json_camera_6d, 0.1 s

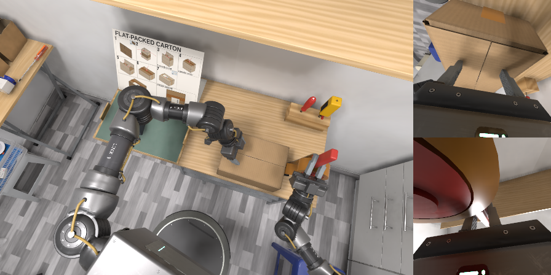R 380 73 767, 28 -92 -28, -95 -31 4, 22. L 137 61 951, 43 43 79, 31 -90 32, 85. Base. Camera 1046, 1 -33 -94
{"right": {"position": [0.380, 0.073, 0.767], "rotation": [0.126, -0.257, 0.958, -0.950, -0.308, 0.042], "gripper": 0.022}, "left": {"position": [0.137, 0.061, 0.951], "rotation": [-0.848, -0.108, 0.519, 0.308, -0.897, 0.317], "gripper": 0.085}, "base": [0.000, 0.000, 0.000]}

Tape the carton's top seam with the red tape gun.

{"right": {"position": [0.376, 0.062, 0.744], "rotation": [0.133, -0.257, 0.957, -0.951, -0.305, 0.050], "gripper": 0.000}, "left": {"position": [0.136, 0.063, 0.957], "rotation": [-0.851, -0.108, 0.514, 0.307, -0.897, 0.319], "gripper": 0.086}, "base": [0.000, 0.000, 0.000]}
